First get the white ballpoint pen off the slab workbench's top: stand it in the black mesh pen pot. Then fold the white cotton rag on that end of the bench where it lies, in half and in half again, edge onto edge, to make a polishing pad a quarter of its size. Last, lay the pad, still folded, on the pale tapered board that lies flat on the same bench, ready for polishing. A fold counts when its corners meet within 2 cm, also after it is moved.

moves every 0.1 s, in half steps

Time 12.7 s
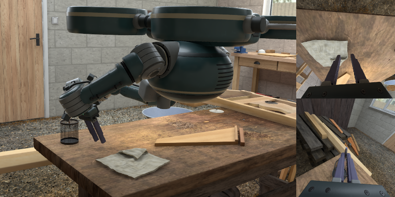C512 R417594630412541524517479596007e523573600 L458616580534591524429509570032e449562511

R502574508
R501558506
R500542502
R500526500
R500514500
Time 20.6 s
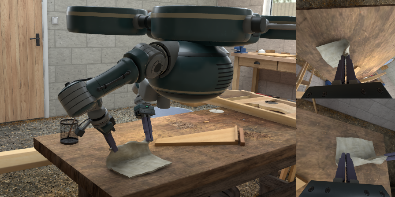C512 R508618589522581446427477436003e549572631 L475617560528583548435479573003e456553480

R560514445495468505500e522508498 L542518453528504509500
R554526446495474505500 L540528455526504507500
R545534452497480505500 L538534456524504507500
R539540460498486502500 L535536460520502506500
R534540467498488502500 L530534467515502503500
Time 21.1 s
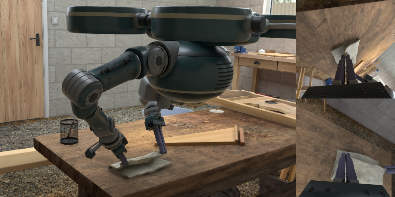C512 R521626576529581448441473424003e554576628 L485626548525573563439461569003e461544470

R525536474 L522530477509502502500
R517528482500496500500 L515526483505500503500
R510518490 L508518490502500502500
R507512493 L503512493
R504506497500498502500
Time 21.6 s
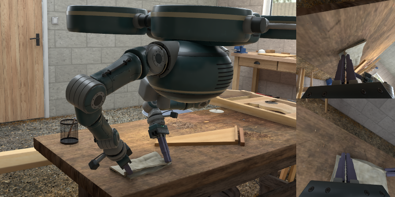C512 R525632572530581449443472422003e557578626 L489631545525571566440458568003e464547469

L500502500
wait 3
R500500500500500500519 L500500500500500500519
hold
hold
R500500500500500500500
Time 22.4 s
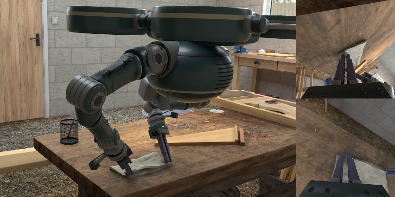C512 R525632572530581449444472422015e557578626 L489631545525571566440458568009e464547469

hold
hold
L500500498
R498492502 L499494496
R497484507 L497486495
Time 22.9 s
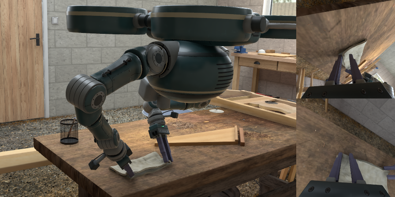C512 R525632572530581449444472422022e557578626 L489631545525571566440458568022e464547469

R496472513 L495474493500502500500
R498462519 L495466495498504502500
R500466522 L496472503496508503500
R505478525 L502484510495512503500
R509482525 L503488514495514503500
